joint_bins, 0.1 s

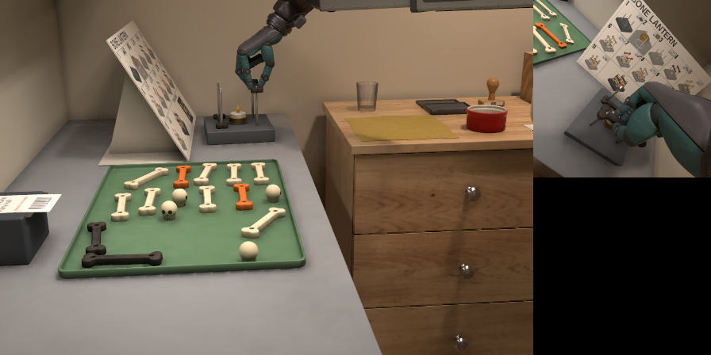R joints 27 85 238 34 -67 -66, 776 -251 129, 0 0 -100, 85 52 1, 9, tips 15 36 121, 24 60 122, 6 60 123, -8 29 64, -17 31 56. Torso joints 709. Base. Camera 110 1231 431, 38 -87 -31, -92 -39 -2

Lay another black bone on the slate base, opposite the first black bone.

130 122 126 139 135 118 0 128 128 128 128 128 128 128 128 128 128 128 128 128 128 128 128 128 128 128
